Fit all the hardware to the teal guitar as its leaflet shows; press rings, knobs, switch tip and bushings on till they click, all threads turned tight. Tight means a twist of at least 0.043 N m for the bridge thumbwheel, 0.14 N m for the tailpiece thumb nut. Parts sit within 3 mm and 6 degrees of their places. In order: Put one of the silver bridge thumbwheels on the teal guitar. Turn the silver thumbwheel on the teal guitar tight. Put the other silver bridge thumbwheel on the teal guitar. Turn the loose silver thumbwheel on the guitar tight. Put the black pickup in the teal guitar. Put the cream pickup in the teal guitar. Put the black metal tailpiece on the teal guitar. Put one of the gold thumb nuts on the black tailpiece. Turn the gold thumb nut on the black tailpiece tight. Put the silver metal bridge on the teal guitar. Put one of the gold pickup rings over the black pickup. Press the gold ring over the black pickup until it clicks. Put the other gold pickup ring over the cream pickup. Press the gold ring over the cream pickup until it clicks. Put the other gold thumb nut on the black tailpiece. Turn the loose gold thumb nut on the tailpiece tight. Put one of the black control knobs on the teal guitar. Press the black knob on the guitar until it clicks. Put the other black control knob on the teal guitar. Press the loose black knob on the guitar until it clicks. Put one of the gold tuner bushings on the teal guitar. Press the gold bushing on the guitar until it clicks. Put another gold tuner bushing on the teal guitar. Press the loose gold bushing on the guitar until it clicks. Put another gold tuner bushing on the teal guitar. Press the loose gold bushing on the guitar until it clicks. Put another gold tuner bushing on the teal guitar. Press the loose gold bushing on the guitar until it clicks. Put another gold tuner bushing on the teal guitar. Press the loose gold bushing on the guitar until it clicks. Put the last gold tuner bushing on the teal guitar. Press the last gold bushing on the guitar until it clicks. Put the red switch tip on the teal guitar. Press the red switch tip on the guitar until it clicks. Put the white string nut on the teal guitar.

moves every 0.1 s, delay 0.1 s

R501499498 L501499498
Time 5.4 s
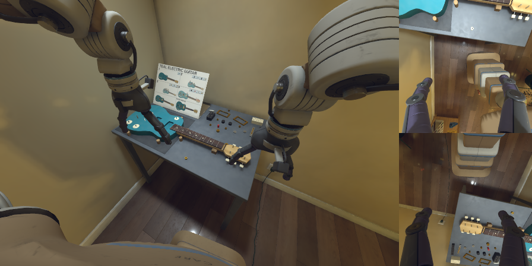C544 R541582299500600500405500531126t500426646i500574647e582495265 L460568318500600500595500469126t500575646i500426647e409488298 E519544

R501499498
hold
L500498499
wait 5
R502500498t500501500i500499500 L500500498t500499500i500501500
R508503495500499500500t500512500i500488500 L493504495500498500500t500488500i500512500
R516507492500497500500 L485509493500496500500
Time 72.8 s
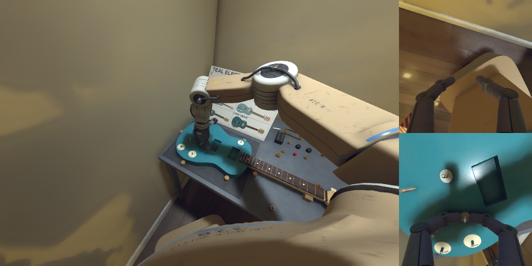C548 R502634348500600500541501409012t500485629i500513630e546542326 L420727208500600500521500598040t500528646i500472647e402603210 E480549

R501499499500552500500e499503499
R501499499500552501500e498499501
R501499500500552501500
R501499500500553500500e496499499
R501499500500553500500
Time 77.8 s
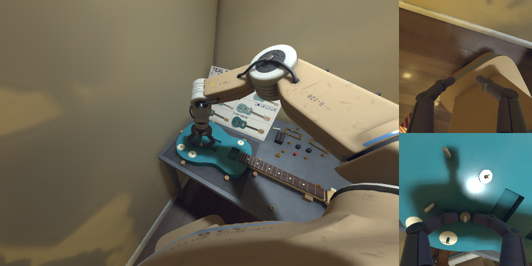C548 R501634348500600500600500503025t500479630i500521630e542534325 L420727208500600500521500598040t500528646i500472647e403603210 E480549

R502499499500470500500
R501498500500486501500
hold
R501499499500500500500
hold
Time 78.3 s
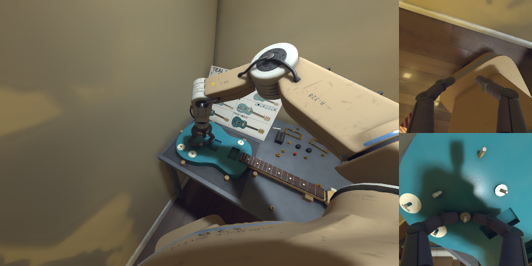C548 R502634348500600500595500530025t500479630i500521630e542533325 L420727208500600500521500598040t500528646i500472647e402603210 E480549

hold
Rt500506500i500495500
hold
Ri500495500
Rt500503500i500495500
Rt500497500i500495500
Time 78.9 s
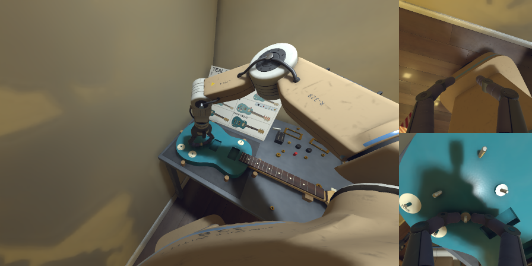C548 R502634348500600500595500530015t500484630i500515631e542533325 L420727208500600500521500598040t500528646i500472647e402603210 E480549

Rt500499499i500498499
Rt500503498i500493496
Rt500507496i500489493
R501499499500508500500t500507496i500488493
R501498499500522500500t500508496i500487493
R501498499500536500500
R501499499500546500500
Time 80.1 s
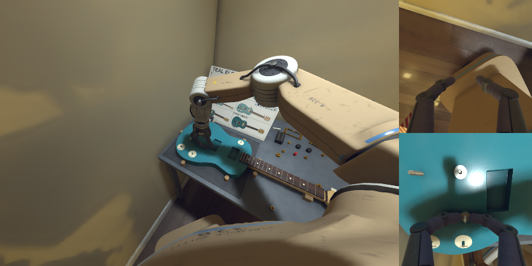C548 R502634348500600501566500425012t500485629i500514630e545541326 L420727208500600500521500598040t500528646i500472647e402603210 E480549

R501499500500553501500e500505500
R501499500500552500500e497501499
R501499500500552500500e497498499
R501499500500552500500
R501499500500552501500e500500500
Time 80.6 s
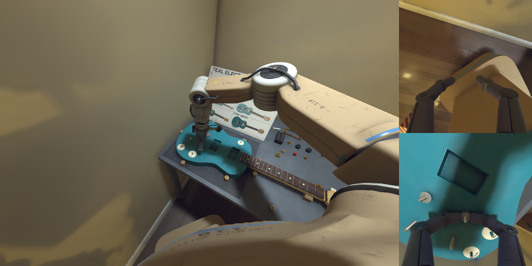C548 R502634348500600501475501403012t500485629i500514630e545543326 L420727208500600500521500598040t500528646i500472647e403603210 E480549

R501499500500553501500
R501499500500552500500e499500498
R501499500500552500500e496496499
R501499500500553500500
R502499500500553500500e498501499
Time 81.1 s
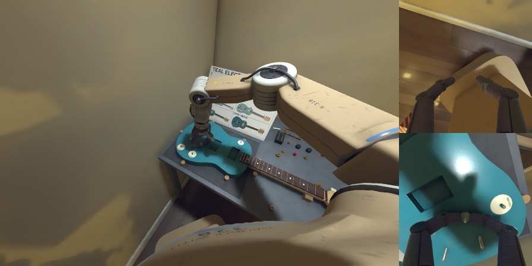C548 R501634348500600501406500466012t500485629i500514630e545542326 L420727208500600500521500598040t500528646i500472647e403603210 E480549

R502499500500553501500e500497500
R502499499500552501500
R502499499500552500500e499502499
R502499499500552500500e496499500
R502499499500552500500
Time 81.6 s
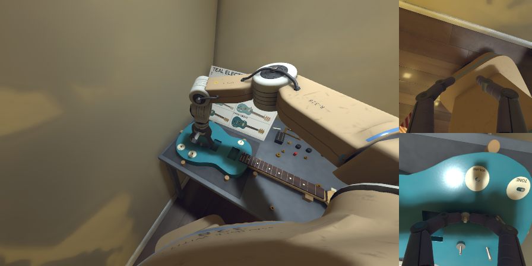C548 R501634348500600501419500559012t500485629i500514630e545542326 L420727208500600500521500598040t500528646i500472647e402603210 E480549

R502499499500549500500e498501499
R502499499500543500500
R502499499500529500500t500504498i500493497
R502499499500514501500t500501500i500499500
Rt500498500i500502500
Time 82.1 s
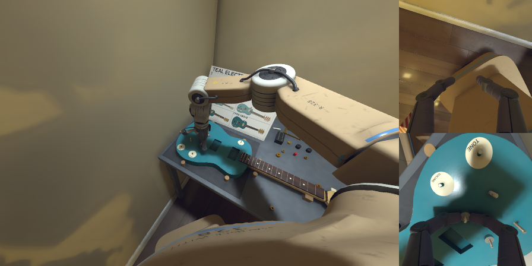C548 R502634348501600500479500598012t500485629i500514630e545543326 L420727208500600500521500598040t500528646i500472647e403603210 E480549

R501499499t500495500i500504500
R501499499500500500500t500494500i500506500
Ri500506500
Ri500504500
Ri500501500
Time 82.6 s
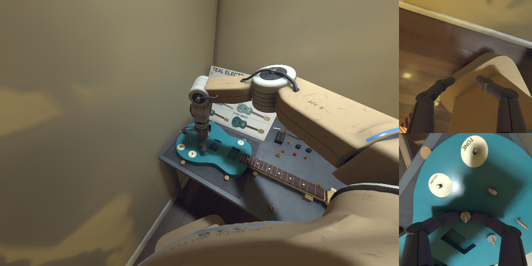C548 R502634348500600500480500598024t500479629i500520631e545543326 L420727208500600500521500598040t500528646i500472647e403603210 E480549

R501498499501492500500
R501498499501477500500
R501499499500464500500e496492500
R501499499500454500500
R501498500500450500500
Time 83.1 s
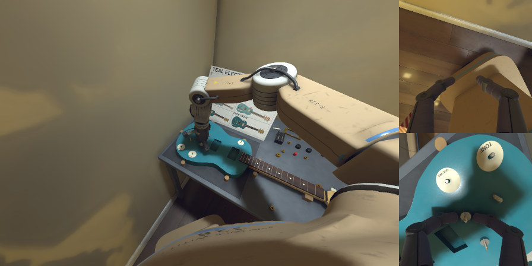C548 R502634348500600501444500583025t500479629i500520631e545540326 L420727208500600500521500598040t500528646i500472647e402603210 E480549

R501498500500448500500t500500501
R501499499500448500500e494488499
R501499498500449500500
R501498499500449500500
R501499499500448499500e495496498
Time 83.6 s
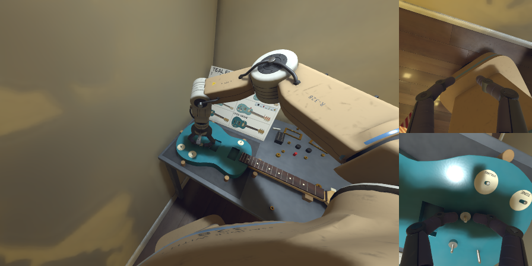C548 R502634348500600501400500501025t500479630i500520631e543535325 L420727208500600500521500598040t500528646i500472647e403603210 E480549

R502499499500448499500e498500499 Le499500501
R501499499500447500500
R501498500500448500500e498499499
R502499499500449500500e500503501
R501499499500448500500e500503500
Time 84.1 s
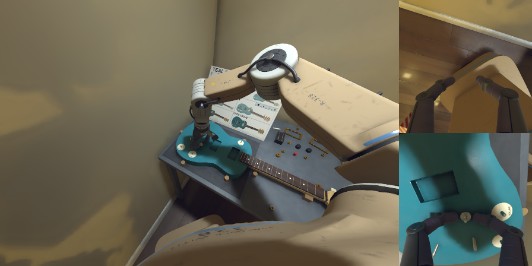C548 R501634348500600501443500418025t500479630i500520631e543534325 L420727208500600500521500598040t500528646i500472647e403603210 E480549

R501499499500448500500
R501499499500448500500e498501500
R501498499500448500500e499503501
R501499499500448500500e499503500
R501498500501448500500e499502501
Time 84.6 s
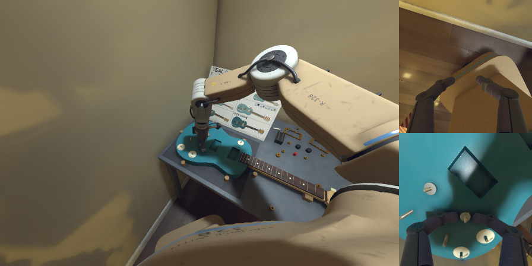C548 R502634348500600500535500406025t500479630i500520631e543534325 L420727208500600500521500598040t500528646i500472647e402603210 E480549

R501498500501448500500
R501499499500449500500e498502500
R501499499500447500500
R502499499500448500500e499501500
R501498499500452500500e499504501
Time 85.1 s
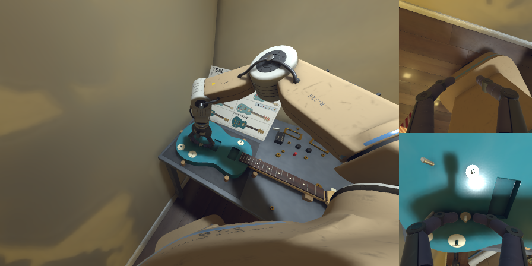C548 R502634348500600500597500476025t500479630i500520631e543534325 L420727208500600500521500598040t500528646i500472647e403603210 E480549

R502499499500458500500
R501499500500469500500
R501498499500486500500
R501499499
hold
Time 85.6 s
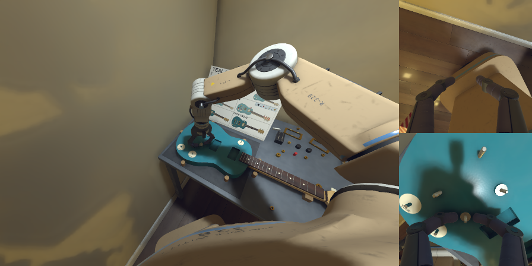C548 R502634348500600500595500530025t500479630i500520631e542533325 L420727208500600500521500598040t500528646i500472647e403603210 E480549

hold
Rt500505500i500495500
hold
Rt500505500i500495500
Rt500503500i500495500
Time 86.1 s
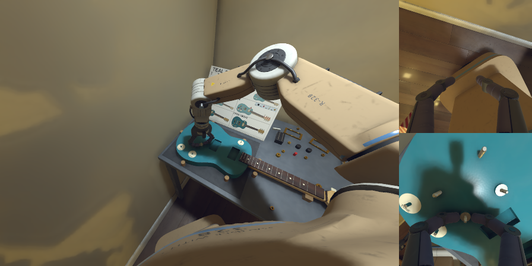C548 R502634348500600500595500530016t500484630i500516631e542533325 L420727208500600500521500598040t500528646i500472647e402603210 E480549

Rt500503500i500495500
Rt500499499i500498499
Rt500502497i500494496
Rt500505495i500489493
R501499499500508500500t500507496i500488493
R501498499500522500500t500507497i500488494
R501498499500536500500i500487494
R500499499501546500500t500508497
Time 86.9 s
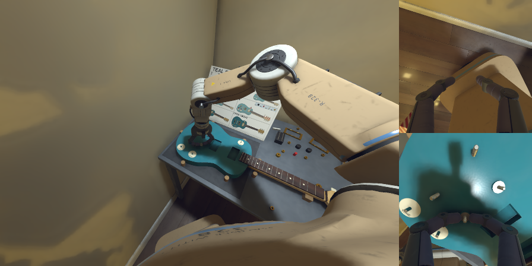C548 R502634348500600500600500508013t500484629i500514630e543535325 L420727208500600500521500598040t500528646i500472647e402603210 E480549

R500499499501550500500t500508496i500487493
R501499499500553501500
R501499499500552501500
R501499499500553500500
R501499499500552500500
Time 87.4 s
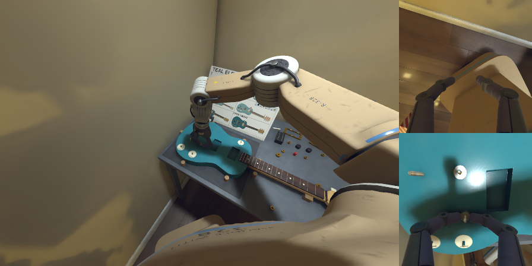C548 R502634348500600501566501425012t500485630i500514631e545541326 L420727208500600500521500598040t500528646i500472647e402603210 E480549

R501500499500553501500e499506501
R501500499500551501500e497500501
R501499499500552500500
R501499500500552500500e498503499
R501500500500552501500e498498500
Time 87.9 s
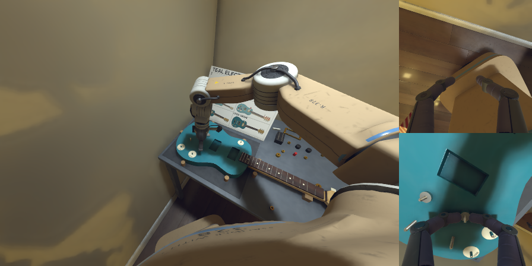C548 R502634348500600501475501403012t500485630i500514631e546543326 L420727208500600500521500598040t500528646i500472647e403603210 E480549

R501500500500553501500
R501499500500552500500e498500498
R501500500500552500500e496499499
R501500500500552501500e498499500
R501499500500552501500
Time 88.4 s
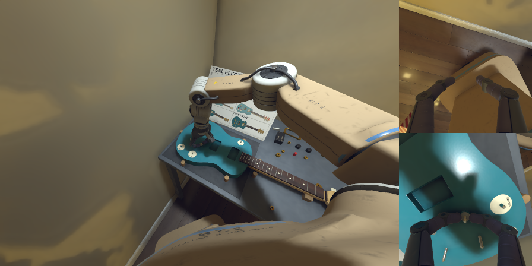C548 R501634348500600501406500467012t500485630i500514630e545542326 L420727208500600500521500598040t500528646i500472647e403603210 E480549

R501500500500552500500e497501498
R501500499500553500500e496498499
R501500499500553501500e499499500
R502500499500552501500e500500500
R502500499500552501500
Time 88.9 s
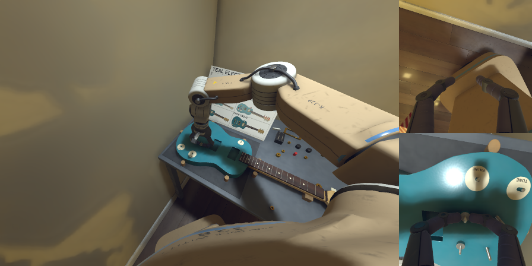C548 R501634348500600501419499559012t500485629i500513630e545542326 L420727208500600500521500598040t500528646i500472647e403603210 E480549

R501500499500548500500
R501500499500543500500
R501500499500531500500
R502501499500515500500t500507497i500485491
R502501499
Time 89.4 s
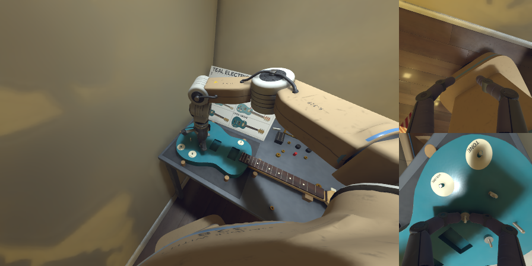C548 R501634348501600501479499598013t500484629i500514631e545545326 L420727208500600500521500598040t500528646i500472647e403603210 E480549

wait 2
Rt500504498i500492496
Rt500500499i500499500
Rt500498500i500502500
Rt500496500i500505500
Rt500493501i500508500
Ri500508500
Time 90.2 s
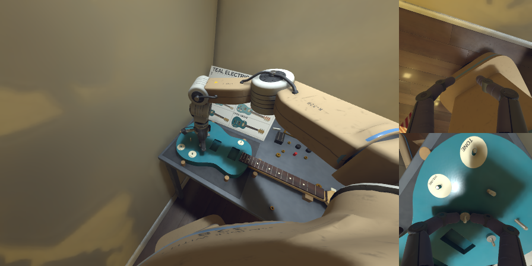C548 R501634348501600501480500598021t500480629i500518630e545546325 L420727208500600500521500598040t500528646i500472647e403603210 E480549

Rt500497500i500505500
Ri500502500
R501497499
R501494499i500499500
R501490499e501490500
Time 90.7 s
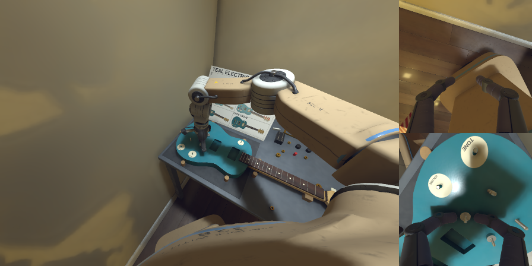C548 R501633348501600501480499598028t500477629i500522630e545545326 L420727208500600500521500598040t500528646i500472647e403603210 E480549

R501486499e499483501
R501482499e499483501
R501478499t500501501e500481500
R502481499e501482499
R502491499e499493500
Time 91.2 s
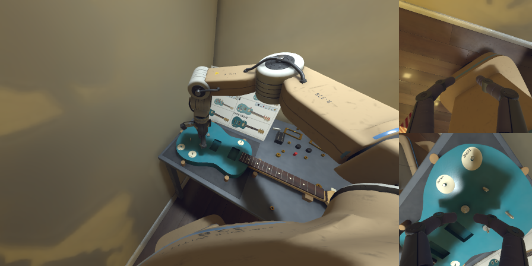C548 R501625348501600501480499598027t500478630i500521630e546536326 L420727208500600500521500598040t500528646i500472647e403603210 E480549

R501497499
hold
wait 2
Rt500499500
Rt500494506i500506506
Rt500478515i500522515
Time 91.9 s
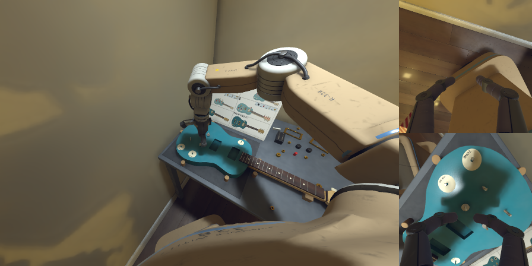C548 R501624348501600501480500598029t500477631i500522631e546535326 L420727208500600500521500598040t500528646i500472647e402603210 E480549

Rt500463517i500541517
Rt500458510i500545510
Rt500472502
Rt500482498i500517498
Ri500506499
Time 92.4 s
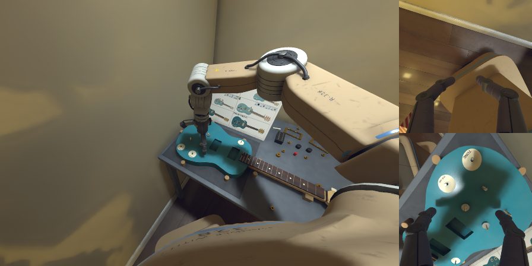C548 R501624348501600501480500598125t500430647i500572647e546535326 L420727208500600500521500598040t500528646i500472647e402603210 E480549

hold
R502499499500499500500t500504500i500494500
R507498500500493500500t500513500i500488500
R513498500500486501500i500489500
R520497501500478501500t500510499i500489499
R526497501500472500500t500507500i500489500
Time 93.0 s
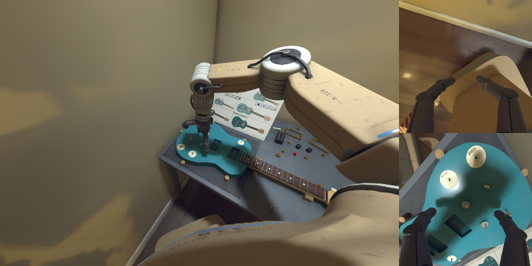C548 R505623348500600501466499594108t500438646i500562647e552534328 L420727208500600500521500598040t500528646i500472647e402603210 E480549

R529497501500467499500t500505500i500489500
R531497501500464500500t500505500i500495500e525488501
R533496502499462500500t500506500i500495500
R533496502499462500500t500507500i500496500
R532496501500462500500t500499500i500494500
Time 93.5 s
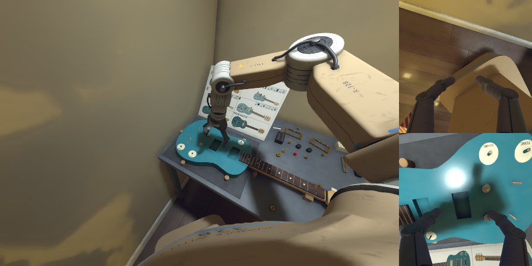C548 R521622350500600501416499554088t500447646i500551647e566528328 L420726208500600500521500598040t500528646i500472647e402602210 E480549

R531496501500463500500t500500499i500498500
R529497501500466499500t500502500
R525497501500470499500t500503500i500496500
R520497501500475500500t500509500i500487499e512492497
R516497500500481500500t500501500i500501500
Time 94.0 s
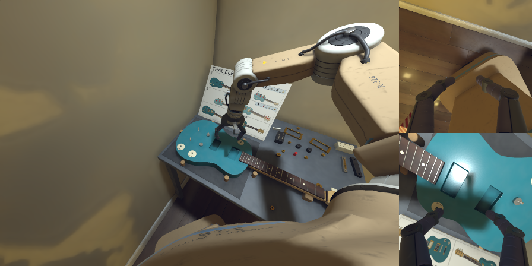C548 R536621351500600501400500494080t500450646i500546647e578524327 L420726208500600500521500598040t500528646i500472647e402602210 E480549

R509498499500490499500
hold
Rt500499500
R500499499500500500500
hold
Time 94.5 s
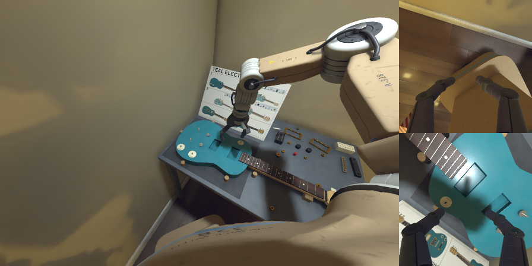C548 R539621351500600500402500481081t500451646i500548647e579523326 L420727208500600500521500598040t500528646i500472647e402603210 E480549

B500499499
R500498499 B502493489
B504483472
B505474456
B506469449
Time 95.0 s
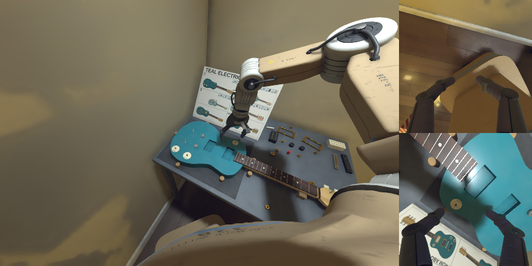C548 R539621351500600500402501481081t500451646i500548647e580523327 L421727209500600500521500598040t500528646i500472647e403603210 E480549

B506471453
B504479466
hold
hold
hold
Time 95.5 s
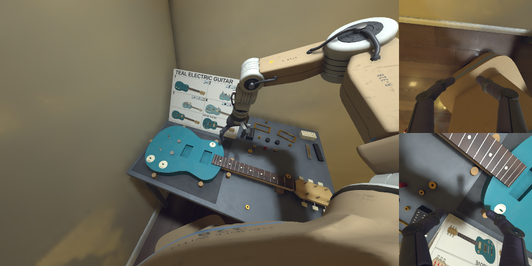C548 R538621351500600500402500481081t500451646i500548647e578523326 L420727208500600500521500598040t500528646i500472647e402603209 E480549

hold
hold
hold
hold
R501499499500499500500
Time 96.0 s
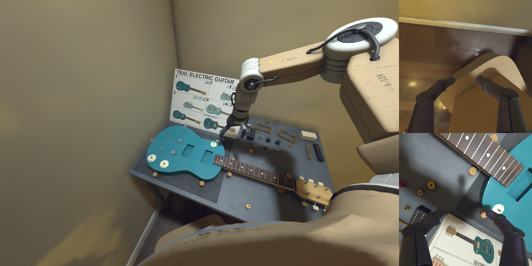C548 R539621351500600500402500481081t500451646i500548647e579523326 L420727208500600500521500598040t500528646i500472647e402603210 E480549

R507499503500494500500
R514500508500488500500e509505499
R521500513500481500500e511508499
R527500517500475500500e514507498
R532497520500471500500e512506498
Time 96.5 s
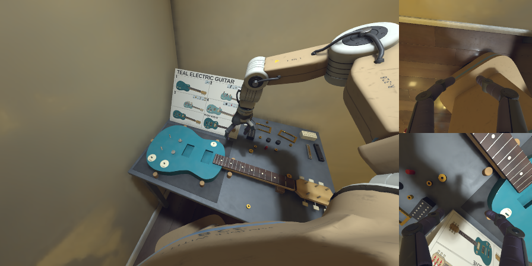C548 R547621357500600500411500455081t500451646i500548647e584525326 L420727208500600500521500598040t500528646i500472647e402603210 E480549

R535496521500469500500e513504497
R536495523501467500500e508505498
R535496522501467499500e506505499
R532501520501470499500e501508501
R528508517501474500500e496511501
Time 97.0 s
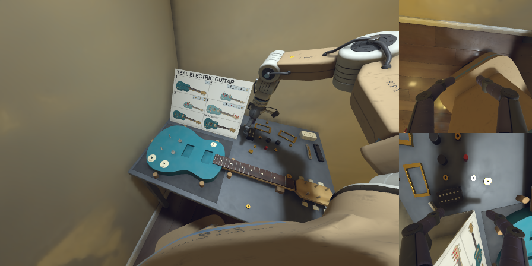C548 R566621369500600500449500414081t500451646i500548647e588529325 L420727208500600500521500598040t500528646i500472647e402603210 E480549

R518513511500482500500e494514504
R509515505501491499500e496517503
R503510501501497499500e497510503
Re498503502
hold
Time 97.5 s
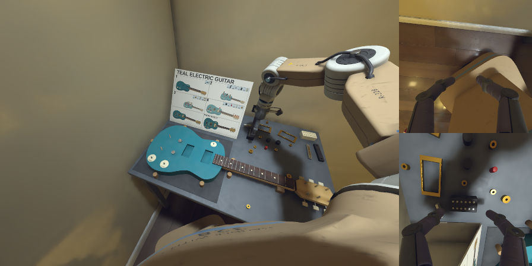C548 R571627372500600500465500406081t500451646i500548647e587534325 L420727208500600500521500598040t500528646i500472647e402603210 E480549

hold
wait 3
R499497498
hold
hold
hold
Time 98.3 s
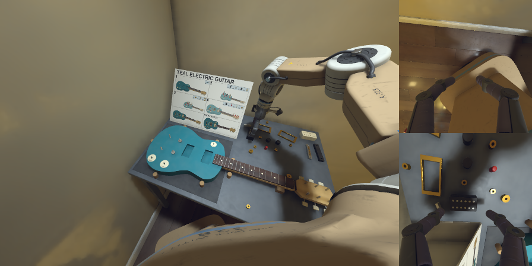C548 R571627372500600500465500406081t500451646i500548647e587533325 L420727208500600500521500598040t500528646i500472647e402603210 E480549

R502509501
R504519503500501500500
R503521502
R500517500
R500511499
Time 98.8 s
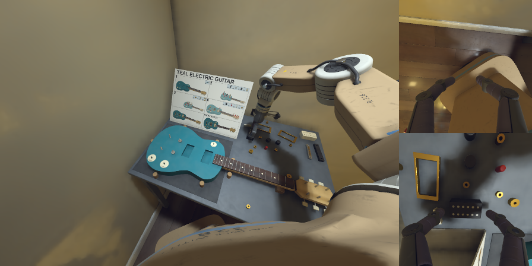C548 R572635373500600500464500407081t500451646i500548647e584539326 L420727208500600500521500598040t500528646i500472647e402603210 E480549

R500507498
hold
R499500499
R500499499
Rt500506500i500495500
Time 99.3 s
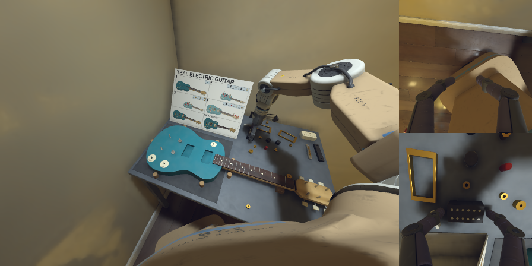C548 R572638373500600500464500407081t500451646i500548647e584541326 L420727208500600500521500598040t500528646i500472647e402603210 E480549

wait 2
Ri500495500
Rt500504500i500495500
Rt500504500i500495500
Rt500499500i500500499
Rt500505499i500491499
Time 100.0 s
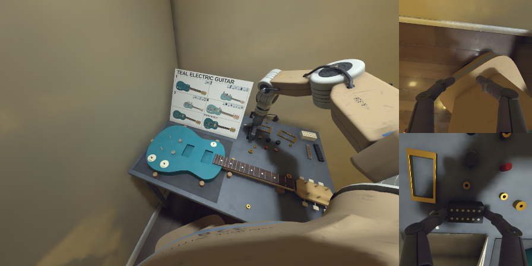C548 R572638373500600500464500407065t500459646i500540646e584541326 L420727208500600500521500598040t500528646i500472647e402603210 E480549

Rt500512498i500481497
Rt500518497i500473495
hold
Rt500519497i500473495
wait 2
R500495499
R500492499
R499489498
R499485497
R496479493
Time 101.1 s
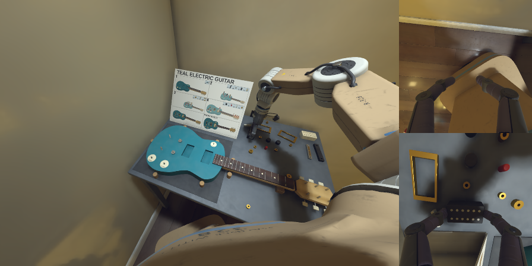C548 R572635373500600500464500407064t500459646i500540646e585538326 L420727208500600500521500598040t500528646i500472647e402603209 E480549

R490476485499501500500
R479479474
R469483465498502500500
R462486465499503500500
R458489471499503500500
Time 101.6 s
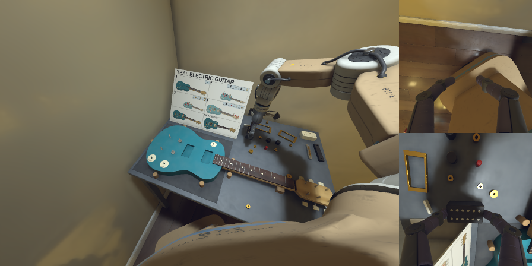C548 R561625362500600499462499408064t500459646i500540646e591532324 L420727208500600500521500598040t500528646i500472647e402603210 E480549

R457491479500502500500
R459492485500502500500e478495508
R466493489500502501500e479495506
R475494492
R487496495
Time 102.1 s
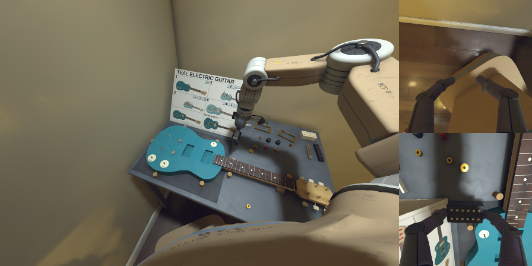C548 R541621353500600500458500409064t500459646i500540646e582530327 L420727208500600500521500598040t500528646i500472647e402603210 E480549

R496497497500500500500
R500498499
hold
B501500501
B507501510
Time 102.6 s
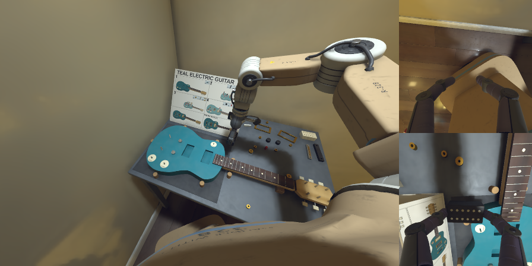C548 R539621352500600500458500409064t500459646i500540646e581530327 L420727208500600500521500598040t500528646i500472647e402603210 E480549

B517503526
B527506541
B532507547
B530506544
B522504533
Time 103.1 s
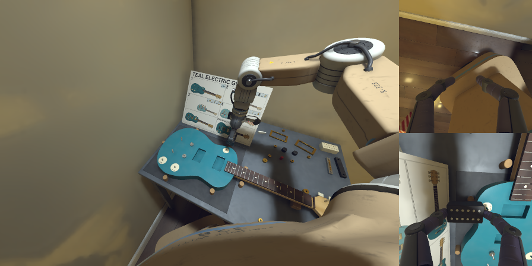C549 R539621352500600499458500409064t500459646i500540646e578530329 L420727208500600500521500598040t500528646i500472647e402603209 E480549

B510502515
hold
hold
hold
R499500501500500500500
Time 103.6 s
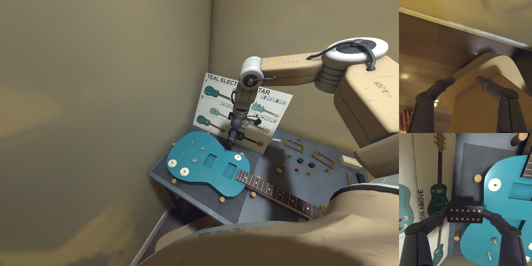C548 R539621352500600500458500409064t500459646i500540646e581530327 L420727208500600500521500598040t500528646i500472647e402603210 E480549

hold
hold
hold
R493499492500501500500e494497501
R484499485e489494502
